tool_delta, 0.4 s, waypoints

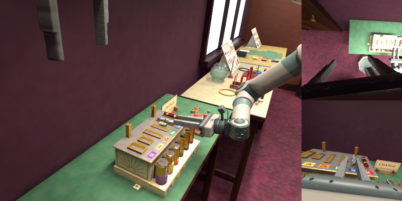R 145 503 873, -85 17 51, 51 0 86, 32. L -123 88 416, 0 100 0, 34 0 94, 128. Base. Camera 673, 2 43 90, 100 -4 0

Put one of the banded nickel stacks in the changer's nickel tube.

R500513514500497500500 L500499500500500500500 B500500500
